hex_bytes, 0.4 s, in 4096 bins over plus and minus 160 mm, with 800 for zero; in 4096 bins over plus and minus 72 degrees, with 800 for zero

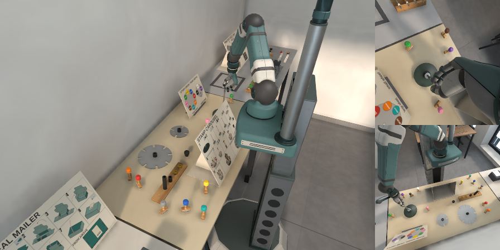R 254 918 1605, -59 80 11, 79 60 -13, 5, tips 14 37 123, 24 57 125, 6 58 124. Base. Camera 1139, 0 61 79, 100 -1 0

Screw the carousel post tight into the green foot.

7FB8038017FEAC9BBAFFF800800800800800800800800800800800800
